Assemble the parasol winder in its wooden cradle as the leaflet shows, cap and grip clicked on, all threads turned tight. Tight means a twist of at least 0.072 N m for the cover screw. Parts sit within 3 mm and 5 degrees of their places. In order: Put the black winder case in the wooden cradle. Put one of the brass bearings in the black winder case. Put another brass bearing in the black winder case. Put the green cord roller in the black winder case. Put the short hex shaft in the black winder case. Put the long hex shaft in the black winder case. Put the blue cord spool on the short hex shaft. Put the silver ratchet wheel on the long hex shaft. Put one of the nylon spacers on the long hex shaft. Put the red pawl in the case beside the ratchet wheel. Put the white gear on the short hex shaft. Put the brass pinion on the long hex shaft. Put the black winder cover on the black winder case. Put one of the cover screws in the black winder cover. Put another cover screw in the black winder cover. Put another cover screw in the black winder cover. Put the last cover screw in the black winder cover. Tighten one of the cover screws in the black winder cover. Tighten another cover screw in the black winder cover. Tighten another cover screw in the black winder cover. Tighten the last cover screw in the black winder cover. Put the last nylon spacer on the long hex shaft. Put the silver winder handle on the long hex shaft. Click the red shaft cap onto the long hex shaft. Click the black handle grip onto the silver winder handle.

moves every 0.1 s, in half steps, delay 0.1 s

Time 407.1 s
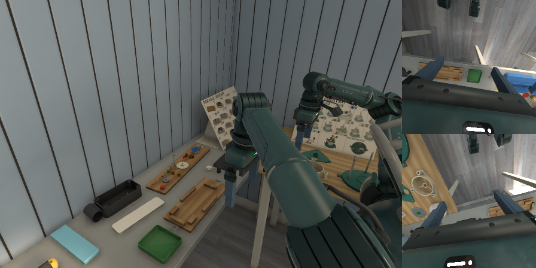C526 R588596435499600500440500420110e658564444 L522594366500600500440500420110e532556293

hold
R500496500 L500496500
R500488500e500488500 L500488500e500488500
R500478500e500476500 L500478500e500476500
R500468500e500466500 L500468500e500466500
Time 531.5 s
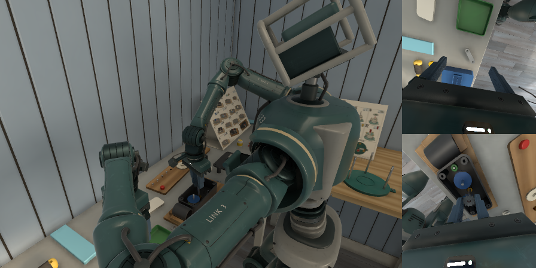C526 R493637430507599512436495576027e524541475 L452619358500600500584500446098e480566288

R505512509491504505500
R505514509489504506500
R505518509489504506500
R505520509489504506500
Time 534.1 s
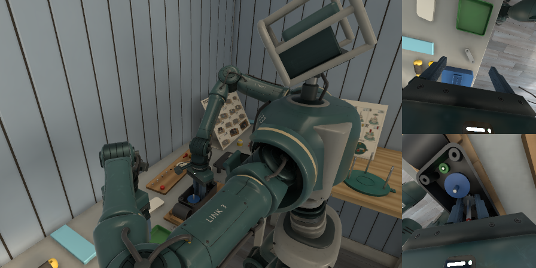C526 R495653433500600500439500580028e524549481 L452619358500600500584500446098e480566288

hold
R500484500
R500458500
R500426502
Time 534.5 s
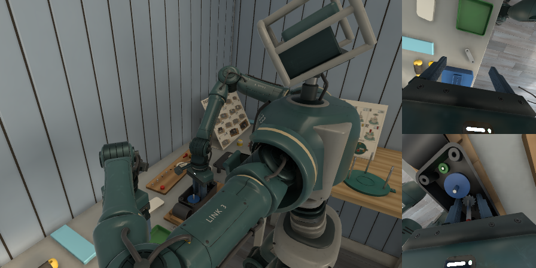C526 R495653433500600500439500580035e524548481 L452619358500600500584500446098e480566288

R500398502
R500402522500498498483
R500432561500496498500
R501464595500492498500
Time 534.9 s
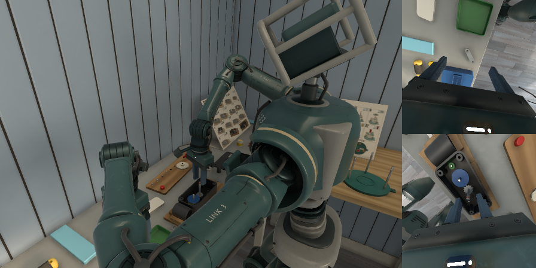C526 R495634435500600500439500579032e531538486 L452619358500600500584500446098e480566288

R504488616503490496500e559498564
R504498624505490495500e556504558
R502500624505490495500e553510551
R503502622505490495500e551520549
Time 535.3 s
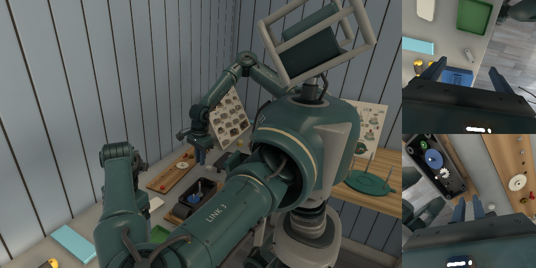C526 R496629458502600501434500575018e544537499 L452619358500600500584500446098e480566288

R504502624507490495500e553532551
R504500624507490495500e544532542
R504500624507490493500e542538539
R504500624507490493500e537538532
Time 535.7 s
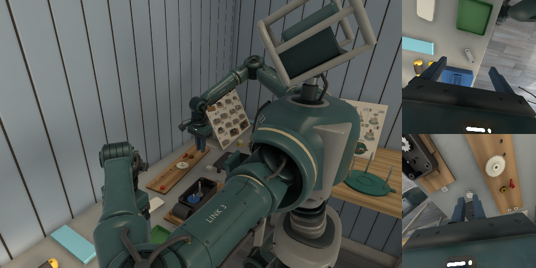C526 R497629485505600505429500570018e555542509 L452619358500600500584500446098e480566288

R504502624507490495500e529524521
R503502622507490495500
R503500622507488497500e520526515
R503514618505490497500e512536514
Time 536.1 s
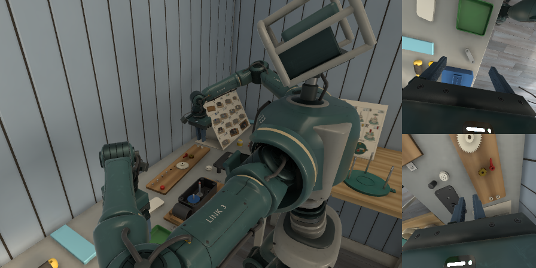C526 R498629511509599510424501565018e562548515 L452619358500600500584500446098e480566288

R503534610504492499500e500542510
R500554587504492499500
R501572559502494500500
R501572531
